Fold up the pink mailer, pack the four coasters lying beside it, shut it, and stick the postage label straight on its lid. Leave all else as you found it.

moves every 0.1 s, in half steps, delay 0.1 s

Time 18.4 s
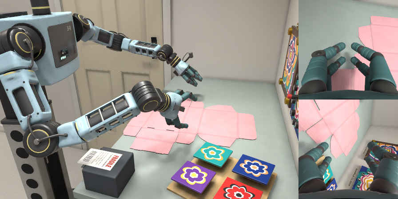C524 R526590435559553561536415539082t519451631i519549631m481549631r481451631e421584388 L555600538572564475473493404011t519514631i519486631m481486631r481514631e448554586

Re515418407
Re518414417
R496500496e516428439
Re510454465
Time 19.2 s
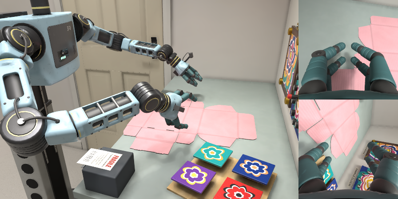C524 R526591435559553561536415539082t519451631i519549631m481549631r481451631e424565367 L555600538572564475473493404011t519514631i519486631m481486631r481514631e448554586

R498500500 L498500500
R498508500e502510502 L498508500e502510498
R498524500e502526502 L498524500e502526498
R498540500e502542500 L498538500e502542498
R498546500e502548500 L498546500e502550498
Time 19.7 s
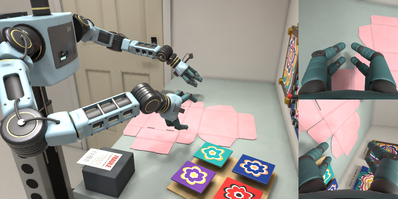C524 R526592435559553561536415539082t519451631i519549631m481549631r481451631e424567367 L555602538572564475473493404011t519514631i519486631m481486631r481514631e448556586

R498540500e502542500 L498538500e502544498
Re502528502 L498524500
hold
hold
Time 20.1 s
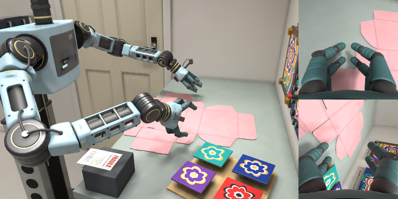C524 R526599435559553561536415539082t519451631i519549631m481549631r481451631e425574367 L556609538572564475473493404011t519514631i519486631m481486631r481514631e448563586

hold
hold
R500528500 L498514498
R500552500502500502500 L500530498
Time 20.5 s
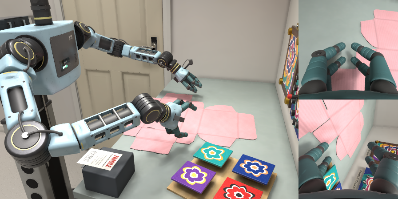C524 R526599435559553561536415539082t519451631i519549631m481549631r481451631e425574367 L556609538572564475473493404011t519514631i519486631m481486631r481514631e448563586

R500566500 L502544498
R500560500 L502548498
R498548500 L500540500
R496536502 L496528500
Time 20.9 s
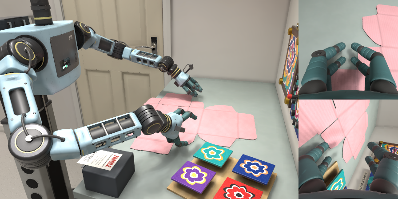C524 R526609435558553562537415538082t519451631i519549631m481549631r481451631e424577370 L556616538572565475473493404011t519514631i519486631m481486631r481514631e449566584

R496524500 L496516502
R496514504 L496510504
R499506520 L498504522
R499504542 L499504542
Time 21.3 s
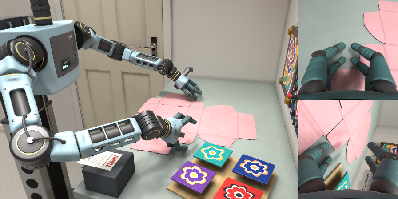C524 R526613435558553562537415538081t519452631i519549631m481549631r481453631e424579371 L556619538572564475473493404011t519514631i519486631m481487631r481514631e448567584

R502504560 L500502558
R503502566r500497500 L502502564
R503502570r500496499 L501502568m500497501
R503502568t500497500 L501502568m500496501
